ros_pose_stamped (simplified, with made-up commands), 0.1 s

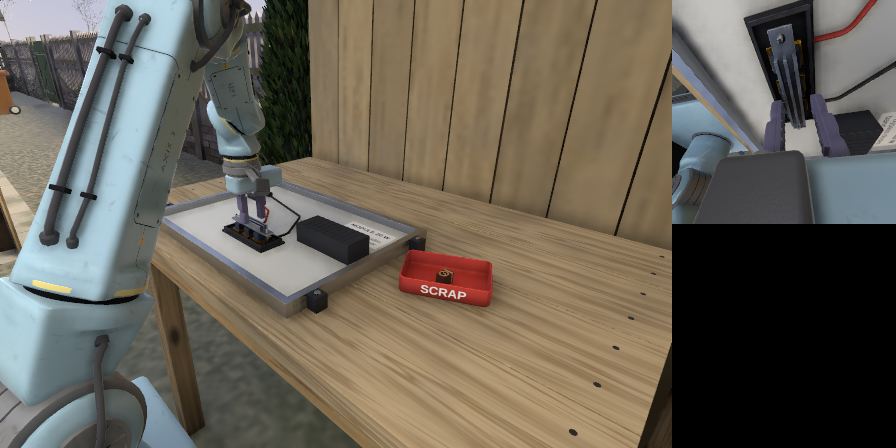R 440 289 51, 0 0 -100, 100 0 0, 27. Camera 66 -336 344, 64 65 -40, 71 -70 0
pose: {position: {x: 0.4397, y: 0.2888, z: 0.0507}, orientation: {x: 0.708, y: 0.707, z: -0.003, w: 0.000}}
gripper: {position: 0.0271}

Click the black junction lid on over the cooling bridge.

pose: {position: {x: 0.4467, y: 0.2678, z: 0.0670}, orientation: {x: 0.708, y: 0.707, z: -0.003, w: 0.000}}
gripper: {position: 0.0671}
